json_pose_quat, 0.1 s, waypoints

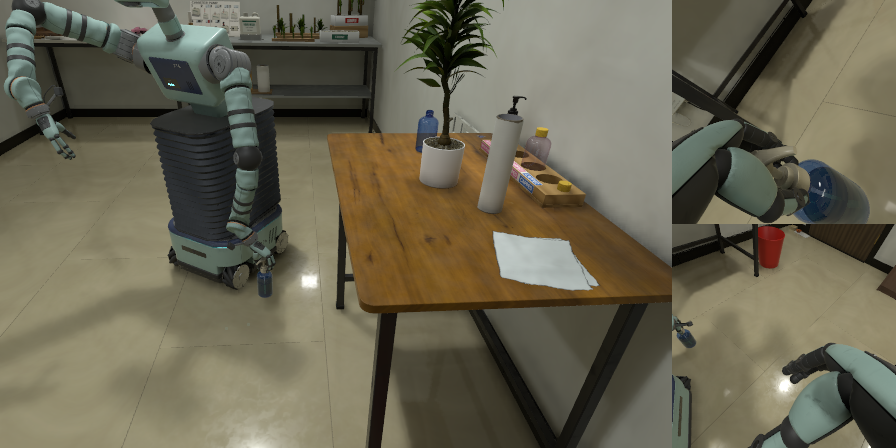R 522 -139 703, -57 6 -82, 63 68 -39, 80, tips 13 -7 104, 18 86 105, 4 86 105. L 228 372 211, 1 0 -100, 26 -97 1, 20, tips 13 -23 104, 21 -56 105, 4 -56 105. Base. Camera 1293 1225 1180, -77 -39 -49, -47 88 2
{"right": {"position": [0.522, -0.139, 0.703], "rotation": [0.283, -0.390, -0.871, 0.095], "gripper": 0.080, "thumb": [0.013, -0.007, 0.104], "index": [0.018, 0.086, 0.105], "middle": [0.004, 0.086, 0.105]}, "left": {"position": [0.228, 0.372, 0.211], "rotation": [0.002, 0.991, 0.130, 0.005], "gripper": 0.020, "thumb": [0.013, -0.023, 0.104], "index": [0.021, -0.056, 0.105], "middle": [0.004, -0.056, 0.105]}, "base": [0.000, 0.000, 0.000]}

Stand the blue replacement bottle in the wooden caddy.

{"right": {"rotation": [0.286, -0.391, -0.870, 0.097], "gripper": 0.081, "middle": [0.004, 0.085, 0.105]}, "left": {"position": [0.222, 0.373, 0.215], "rotation": [0.002, 0.991, 0.131, 0.003], "gripper": 0.006, "thumb": [0.016, -0.049, 0.094], "index": [0.018, -0.042, 0.101], "middle": [0.004, -0.043, 0.100]}, "base": [0.001, 0.000, 0.000]}
